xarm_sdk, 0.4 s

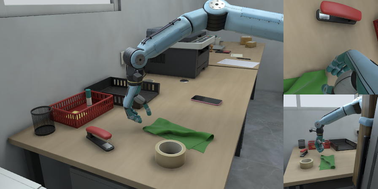R 833 215 65, -48 -32 -82, 68 46 -57, 29, tips 15 25 125, 21 69 125, 4 70 125, -13 70 122, -28 72 110. Camera 422 1000 483, 44 -83 -35, -89 -46 -2
arm.set_servo_cartesian([833.0, 215.1, 64.6, -145.0, 0.0, 124.0])
arm.set_gripper_position(260)
arm.move_thumb(14.7, 24.9, 124.6)
arm.move_index(21.1, 68.9, 125.5)
arm.move_middle(3.8, 69.5, 125.5)
arm.move_ring(-12.6, 69.9, 121.8)
arm.move_little(-27.6, 71.8, 109.6)

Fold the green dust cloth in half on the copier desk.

arm.set_servo_cartesian([816.2, 215.7, 67.1, -148.0, -0.7, 128.3])
arm.set_gripper_position(226)
arm.move_thumb(14.7, 26.9, 124.5)
arm.move_index(21.1, 67.0, 125.5)
arm.move_middle(3.8, 67.5, 125.5)
arm.move_ring(-12.6, 67.9, 121.8)
arm.move_little(-27.6, 69.8, 109.7)
